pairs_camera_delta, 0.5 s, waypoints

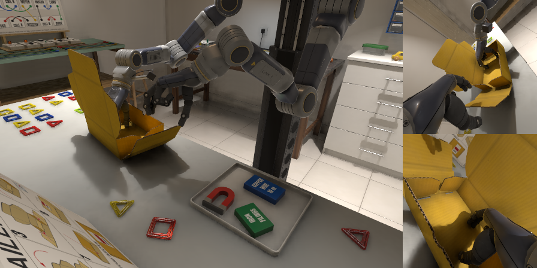R -274 -15 850, -2 89 46, -37 42 -83, 63, tips 14 5 124, 24 84 125, 7 82 124, -10 41 65, -21 39 58. L -88 -47 652, -29 91 29, 92 35 -18, 71, tips 15 -5 124, 23 -92 126, 6 -92 125, -10 -40 66, -22 -39 60. Base. Camera 1209, 3 -88 -47

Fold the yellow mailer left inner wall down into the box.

R: position x=+1 y=+15 z=+11 rotation rx=+1.5 ry=+0.4 rz=-0.5 grip=-2 thumb thumb_x=+1 thumb_y=+5 thumb_z=+1 index index_x=+0 index_y=+1 index_z=+0 middle middle_x=+0 middle_y=+3 middle_z=+1 ring ring_x=+0 ring_y=+0 ring_z=+0 little little_x=+1 little_y=+0 little_z=-1 | L: position x=+31 y=+31 z=-23 rotation rx=-4.3 ry=-3.2 rz=-3.8 grip=-29 thumb thumb_x=+0 thumb_y=-13 thumb_z=+0 index index_x=+1 index_y=+18 index_z=+0 middle middle_x=+0 middle_y=+16 middle_z=+0 ring ring_x=-1 ring_y=+0 ring_z=+0 little little_x=+1 little_y=+0 little_z=+0 | base forward=+0 left=+0 turn_left=+0.0
